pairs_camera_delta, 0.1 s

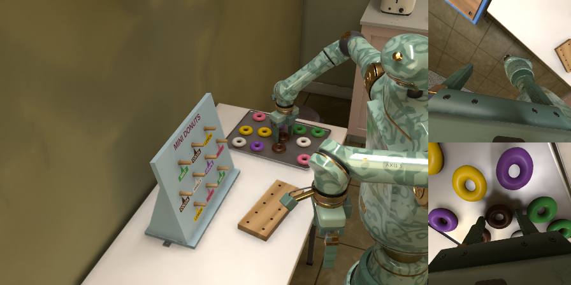R 272 -26 2126, 3 80 60, 80 -38 46, 66. L 228 205 1126, 4 80 60, -1 -60 80, 110. Base. Camera 1279, -4 -80 -60

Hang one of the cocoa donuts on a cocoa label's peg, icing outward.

R: position x=+0 y=+3 z=+2 rotation rx=+0.1 ry=+0.0 rz=+0.0 | L: position x=+0 y=+0 z=+0 | base forward=+0 left=+0 turn_left=+0.0
